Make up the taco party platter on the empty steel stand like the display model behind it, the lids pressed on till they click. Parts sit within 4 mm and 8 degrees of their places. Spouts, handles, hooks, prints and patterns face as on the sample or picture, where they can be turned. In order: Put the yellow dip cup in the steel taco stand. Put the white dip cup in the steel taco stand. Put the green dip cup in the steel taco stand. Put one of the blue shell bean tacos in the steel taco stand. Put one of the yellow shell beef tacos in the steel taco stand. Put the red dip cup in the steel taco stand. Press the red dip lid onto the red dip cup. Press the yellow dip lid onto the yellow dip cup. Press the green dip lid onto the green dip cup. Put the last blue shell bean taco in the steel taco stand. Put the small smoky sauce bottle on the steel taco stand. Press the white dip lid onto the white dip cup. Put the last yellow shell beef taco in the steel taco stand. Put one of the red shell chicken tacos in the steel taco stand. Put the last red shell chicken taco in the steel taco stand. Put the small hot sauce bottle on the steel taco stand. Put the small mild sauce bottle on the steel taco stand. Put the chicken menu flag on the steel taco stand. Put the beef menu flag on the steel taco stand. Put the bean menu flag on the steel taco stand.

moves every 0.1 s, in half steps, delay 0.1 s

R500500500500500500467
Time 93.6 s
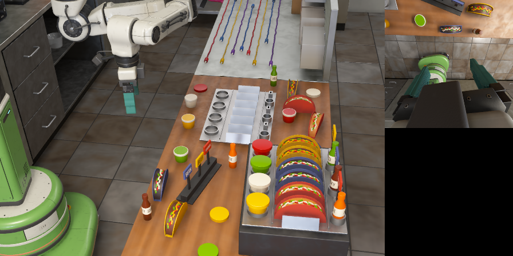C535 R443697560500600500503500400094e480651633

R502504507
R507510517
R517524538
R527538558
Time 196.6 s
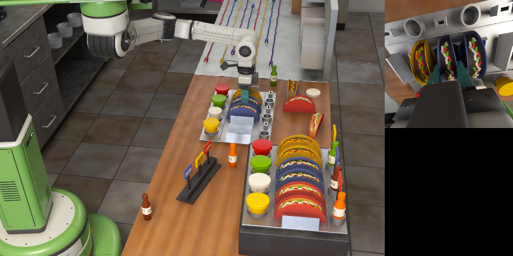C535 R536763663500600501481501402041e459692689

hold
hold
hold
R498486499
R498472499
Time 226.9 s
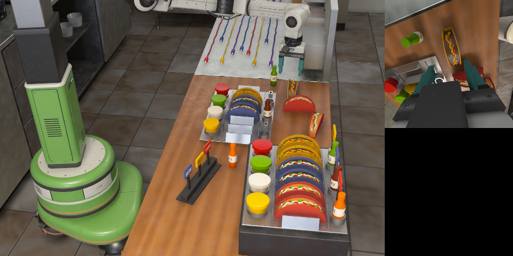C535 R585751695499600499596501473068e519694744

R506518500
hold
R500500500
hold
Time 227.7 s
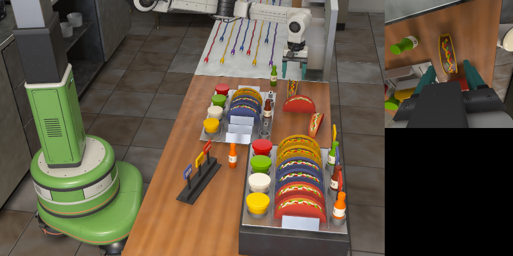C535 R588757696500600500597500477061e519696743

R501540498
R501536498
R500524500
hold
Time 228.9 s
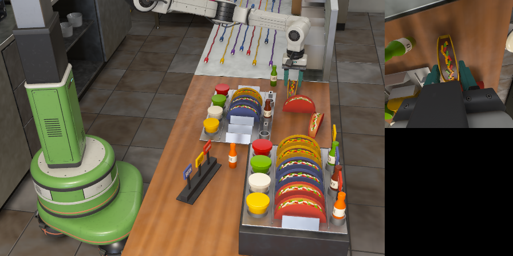C535 R588765696500600500597500477046e518700741

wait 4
R500498500500500500497
R500498500500500500497
hold
hold
hold
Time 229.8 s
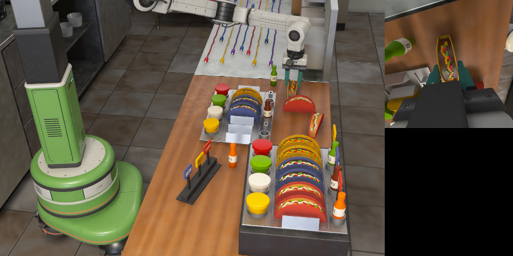C535 R588765696500600500597500477037e518700741

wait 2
R498488499
R496474499500502500500e504484508
R489454501500512500500e502476518
R475442498500524500500e497476527
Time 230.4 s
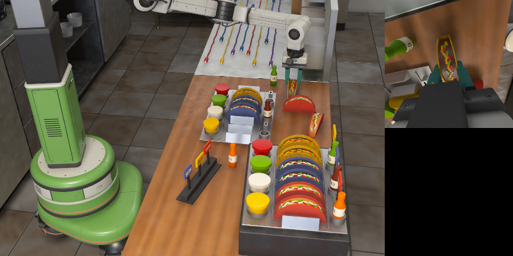C535 R588762696500600500597500477037e519699741

R457440496500540500500e489480538
R441444494500556500500e485482543
R430450495502564501500
R426456493500570500500
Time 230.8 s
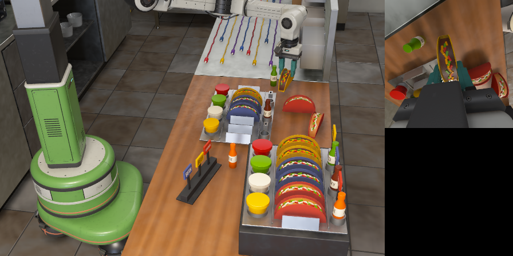C535 R577749695501600500584499445037e515693752

R424464493499572502500
R424468495501572503500e481486536
R424474493501572503500e482486534
R424482493499572502500e481492531
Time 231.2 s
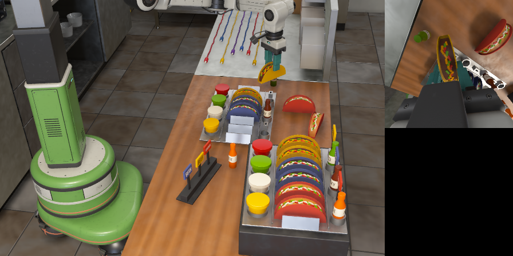C535 R561741693501600500544500410037e511691760

R426496493499570502500e480498527
R430512495499566502500e479506523
R445534494499554502500e482514515
R460552494500540500500
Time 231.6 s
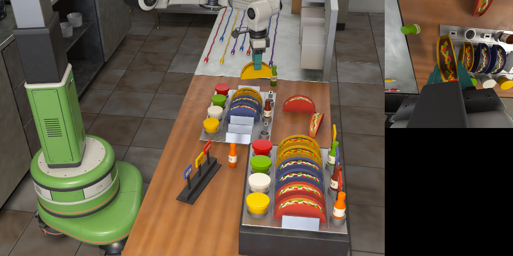C535 R546742692500600500496500400037e507692765

R475566498500522500500
R489570501500510500500
R496556499
R498536499
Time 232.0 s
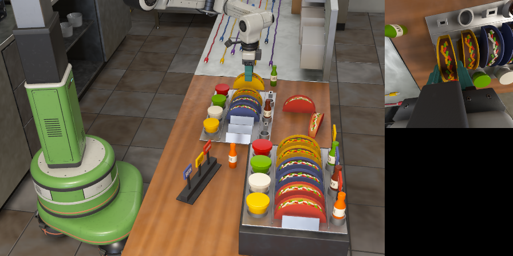C535 R542756692500600500481500402037e503700765

R500518500
hold
R500498500
hold
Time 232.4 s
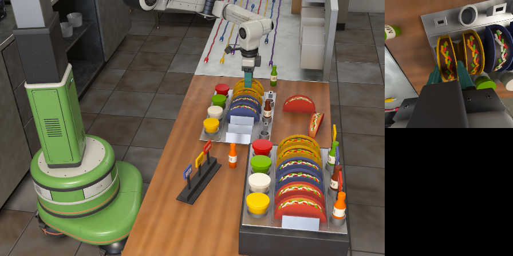C535 R542759692500600500481500402037e503701765

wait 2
R500500500
R500506500501500503500
R500510500
R499510497
R500508500
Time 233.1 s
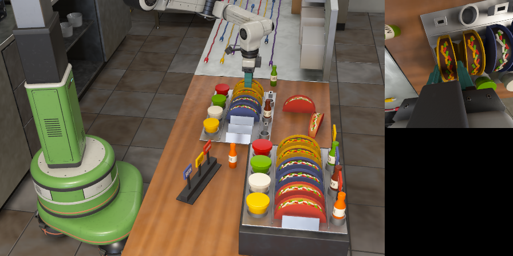C535 R542761692499600500481500402037e503701764

R500508500
R500506500
hold
hold
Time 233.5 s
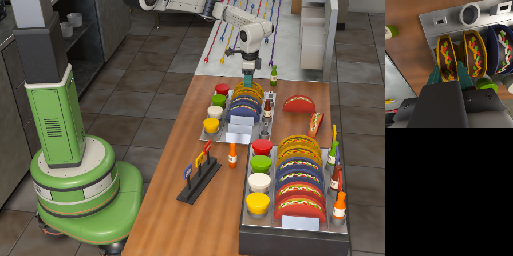C535 R542763692499600500481500402037e503702764

R500500500500500500508
hold
hold
hold
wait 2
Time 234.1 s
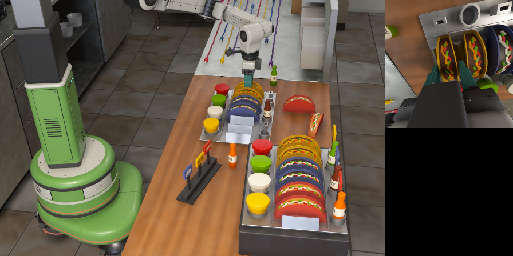C535 R542763692499600500481500402045e503702764

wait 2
R498488499
R500476500e507482505
R503460499
R508450494
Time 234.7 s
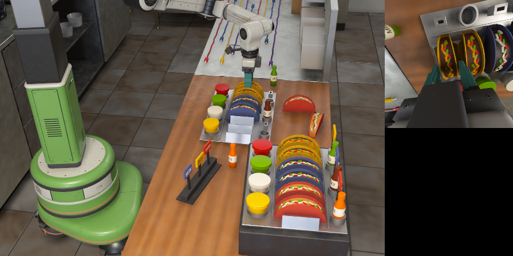C535 R542759692499600501481500402045e503701764

R529452483
R553462470
R577472455
R593482445499500497500e556474429
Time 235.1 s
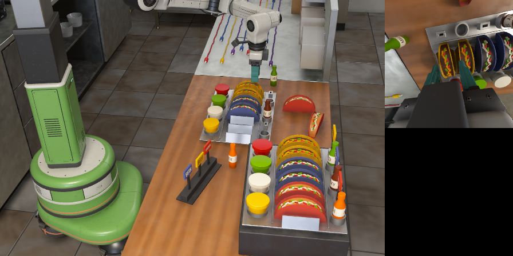C535 R552749685499600501481500402045e512694757

R601490442e556474418
R603496440e553476408
R603504440501498498500
R600510444
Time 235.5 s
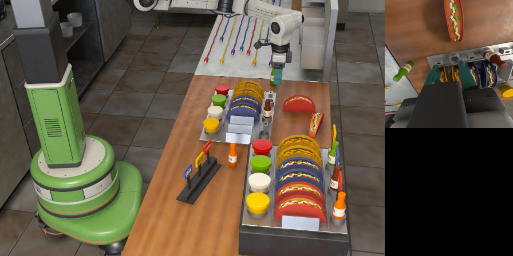C535 R574749673499600500481500402045e523689737

R587518450
R569528460
R542530476
R520526490
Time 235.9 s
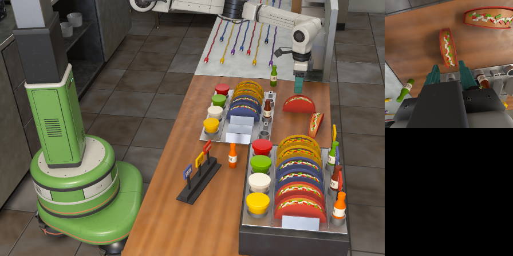C535 R588753665499600500482500402045e528688722

R507516498
hold
hold
hold
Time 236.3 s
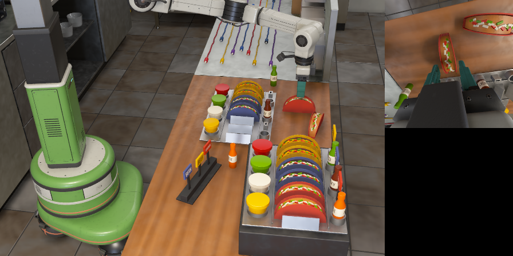C535 R590755664500600500482500402045e528690718

R500508500
R500518500
R500530500
R500540500
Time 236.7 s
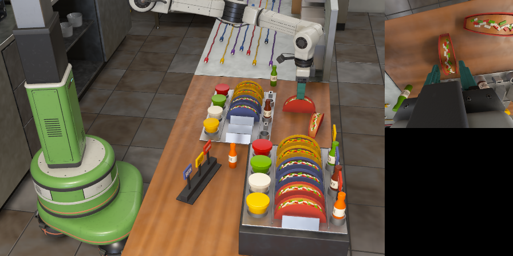C535 R590759664500600500482500402045e527691717

R500536500
R500524500
R500510500
hold
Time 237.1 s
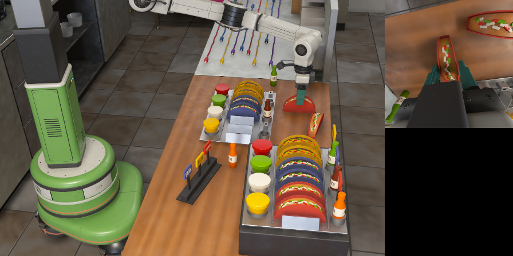C535 R590765664500600500482500402045e527694716

hold
R499498502500500500494
hold
R500500500
hold
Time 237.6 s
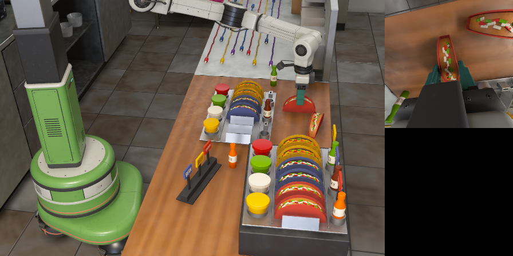C535 R590765664500600500482500402039e527694716

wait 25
R498498499500500500497
R498498499500500500497
hold
hold
hold
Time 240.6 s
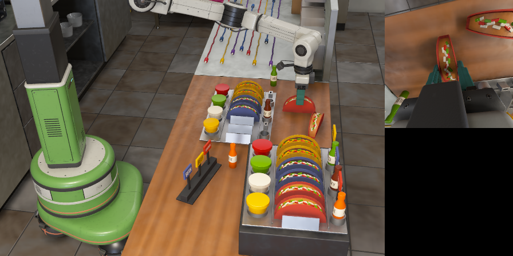C535 R590765664500600500482500402037e527694716

hold
hold
R500486500e502488505
R498470499500502500500e506480508
R492446497500512500500e505474517
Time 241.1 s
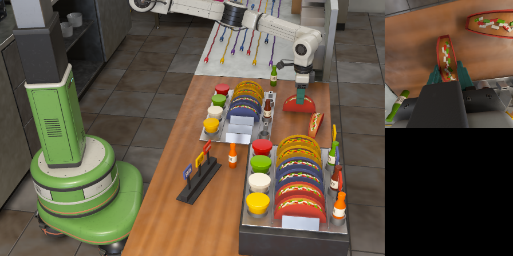C535 R590763664500600500482500402037e527693716

R484430492500526500500e505468523
R469424485500546500500
R458430479500562500500
R453440477499572502500
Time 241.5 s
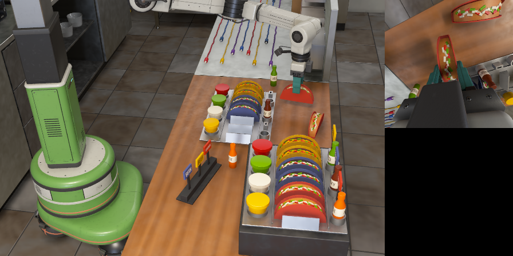C535 R584747661501600500452501412037e528686722

R451452477499576502500
R449462476500576500500e502478513
R449466476500576500500e502476511
R449470476500576500500
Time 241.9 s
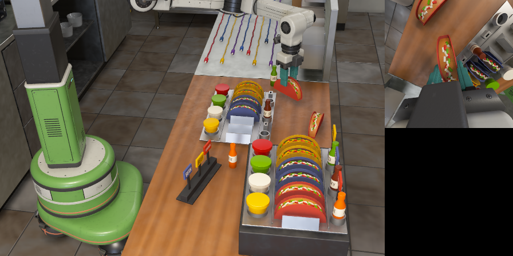C535 R573738656501600500412501452037e528681725

R451476477499576502500
R451476477501576503500
R449480476500576500500e503484499
R450482474500576500500
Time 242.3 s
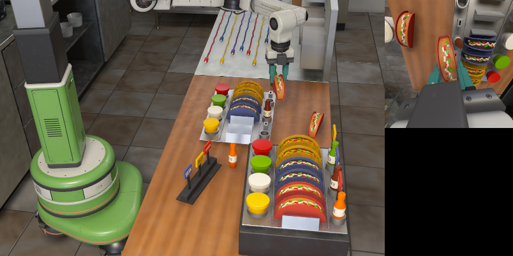C535 R562733651500600500400500508037e529679726

R451482477500576500500
R450484474500578500500
R449486476500578500500
R449492476500576500500e503490492
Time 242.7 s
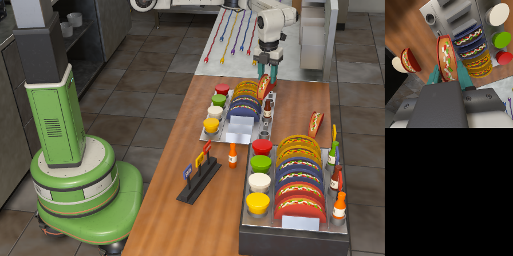C535 R551730645501600500421501561037e529677725

R449498476499576502500e503488491
R449504476500576500500
R450512474500576500500
R451524477500576500500
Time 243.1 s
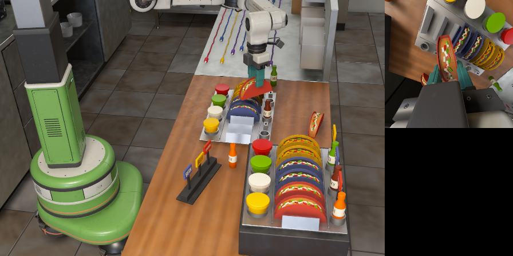C535 R541731640501600500466500594037e530677722

R453540477500574500500
R458562479500564500500e498528480
R465580484500550500500e496536482
R480590491500530500500e493544489
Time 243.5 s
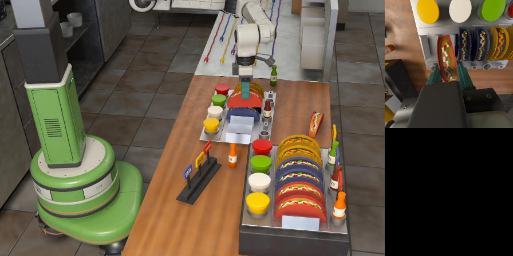C535 R533741636501600500509500600037e530681719

R489588496499514502500e491546495
R496566499499506502500
R500542500500502500500
R500518500
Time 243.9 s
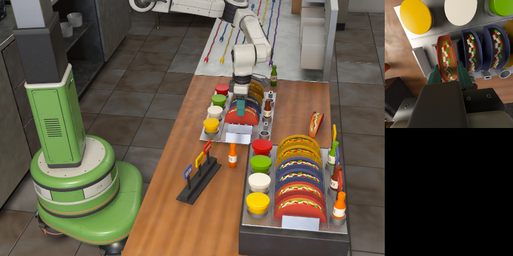C535 R531759635500600500520500598037e528690717

hold
R500498500
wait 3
R498502499
R498506499
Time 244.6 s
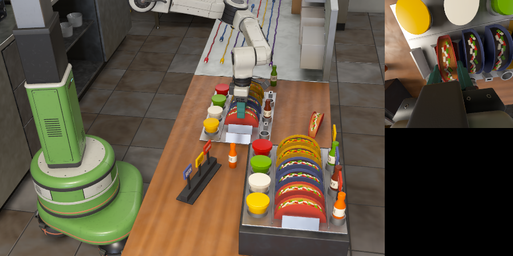C535 R531759635500600500520500598037e528691717

R500508500
R500510500
R500510500
R500510500
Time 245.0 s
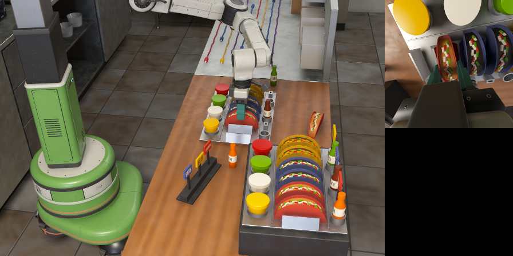C535 R530762635500600500520500598037e527692717

R500506500
hold
hold
R499500502500500500508
hold
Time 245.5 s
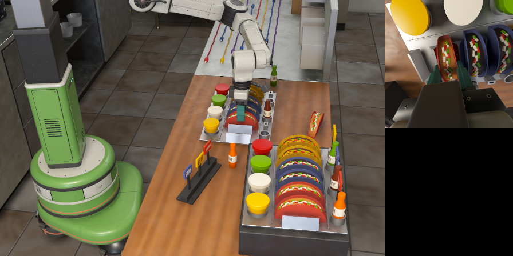C535 R530763635500600500520500598037e527693717

hold
hold
hold
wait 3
R500490500
